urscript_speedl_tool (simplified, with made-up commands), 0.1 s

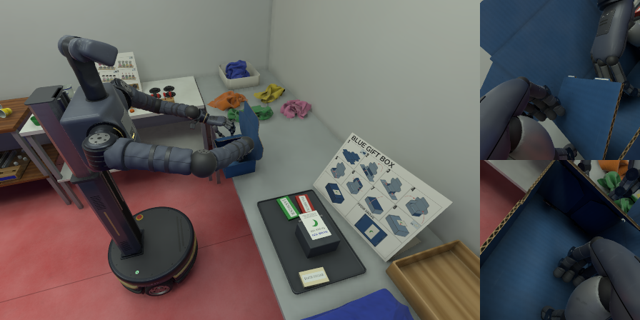R -17 850 946, 3 100 2, -24 -1 97, 40, tips 16 18 124, 21 72 125, 4 73 125, -13 74 122, -27 77 109. L -83 774 1087, 47 88 -1, -87 46 18, 40, tips 14 -21 124, 20 -75 125, 4 -78 125, -13 -84 122, -27 -86 109. Base. Camera 867, -1 66 75, 100 2 0

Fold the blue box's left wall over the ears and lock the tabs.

right: speedl(in_tool([0.000, 0.000, 0.000, 0.00, 0.00, 0.00]), a=5)
right: rq_move(158)
right: set_thumb([0.000, 0.000, 0.000])
right: set_index([0.000, 0.000, 0.000])
right: set_middle([0.000, 0.000, 0.000])
right: set_ring([0.000, 0.000, 0.000])
right: set_little([0.000, 0.000, 0.000])
left: speedl(in_tool([0.016, -0.022, 0.023, -0.31, 0.19, 1.04]), a=5)
left: rq_move(101)
left: set_thumb([0.008, 0.012, 0.004])
left: set_index([0.004, -0.010, 0.000])
left: set_middle([0.000, 0.000, 0.000])
left: set_ring([0.000, 0.000, 0.000])
left: set_little([0.000, 0.000, 0.000])
set_base([0.000, 0.000, 0.00])
